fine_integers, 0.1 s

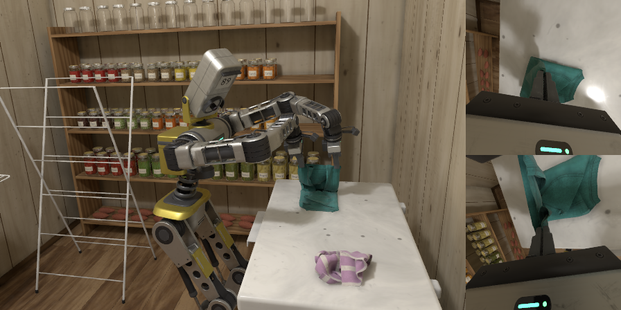R 416 126 1005, 16 36 -92, 13 -93 -35, 2. L 552 146 1005, 10 28 -96, 14 -96 -26, 4. Base. Camera 724 -1401 1535, -35 89 -30, 93 36 -4
41571,12566,100492,-27602,-1411,-2600,199,55178,14573,100459,-28571,-1770,-1653,375,0,0,0

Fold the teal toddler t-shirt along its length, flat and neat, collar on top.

41873,10847,99197,-27661,-1390,-2444,459,55465,12816,99149,-28297,-1737,-1686,515,-1,4,-3
